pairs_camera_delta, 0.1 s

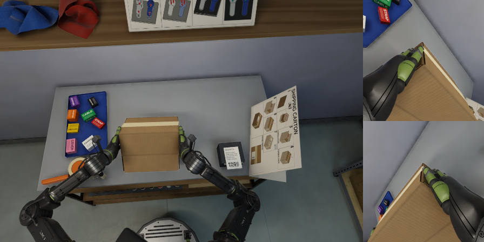R -69 81 1088, -89 -18 42, 46 -37 81, 30, tips 55 104 75, 27 144 96, 4 153 102, -17 145 98, -40 123 85. L -219 80 1082, 87 -22 44, 49 35 -80, 30, tips 55 -104 74, 26 -144 96, 4 -154 101, -18 -145 97, -40 -124 84. Base. Camera 1237, 1 -44 -90

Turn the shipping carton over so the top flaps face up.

R: position x=-2 y=-7 z=+3 rotation rx=-11.8 ry=+0.4 rz=-1.4 grip=+1 thumb thumb_x=+1 thumb_y=-1 thumb_z=+1 index index_x=+0 index_y=+0 index_z=+1 middle middle_x=+0 middle_y=-1 middle_z=+1 ring ring_x=+0 ring_y=+0 ring_z=+0 little little_x=+0 little_y=+0 little_z=+0 | L: position x=+4 y=-7 z=+1 rotation rx=-11.7 ry=+0.1 rz=+0.4 grip=+1 thumb thumb_x=+2 thumb_y=+1 thumb_z=+0 index index_x=+1 index_y=+0 index_z=+0 middle middle_x=+0 middle_y=+0 middle_z=+0 ring ring_x=+0 ring_y=+0 ring_z=+0 little little_x=+0 little_y=+0 little_z=+0 | base forward=+0 left=+0 turn_left=+0.0
